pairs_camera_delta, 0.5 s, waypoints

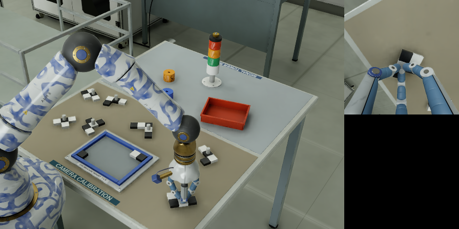R 32 242 1278, -1 81 58, -2 -58 81, 7, tips 0 -11 146, 10 5 146, -10 6 146. Base. Camera 985, 2 -80 -60

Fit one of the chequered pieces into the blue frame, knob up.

position x=-1 y=-14 z=-9 rotation rx=+0.2 ry=+0.1 rz=+0.2 grip=+10 thumb thumb_x=+0 thumb_y=+20 thumb_z=-13 index index_x=-29 index_y=-16 index_z=-23 middle middle_x=+28 middle_y=-16 middle_z=-22 | base forward=+0 left=+0 turn_left=+0.0
